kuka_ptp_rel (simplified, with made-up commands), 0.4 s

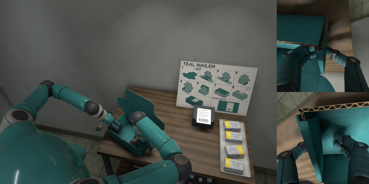R joints 85 45 -70 103 69 -87 -12, 479 -88 823, 13 -3 -99, 3 100 -3, 52, tips 0 -35 145, 12 34 147, -12 34 147. L joints 74 60 -68 126 46 -75 -6, 470 121 839, 45 -14 -88, 7 99 -13, 16, tips 0 14 142, 12 -21 146, -12 -18 145. Torso joints 444. Base. Camera -24 -545 1791, 55 52 -65, 66 -75 -6

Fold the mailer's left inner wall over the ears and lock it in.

R: PTP_REL {A1 0.01, A2 0.14, A3 0.05, A4 0.17, A5 0.01, A6 -0.01, A7 0.03}
R: GRIP(63.6)
L: PTP_REL {A1 -2.35, A2 5.11, A3 0.89, A4 0.18, A5 2.64, A6 11.58, A7 -3.97}
L: GRIP(0.0)
L: SET_thumb({thumb_x 0.0, thumb_y 1.0, thumb_z 1.4})
L: SET_index({index_x 0.0, index_y 4.7, index_z -2.0})
L: SET_middle({middle_x 0.0, middle_y 5.4, middle_z -1.7})
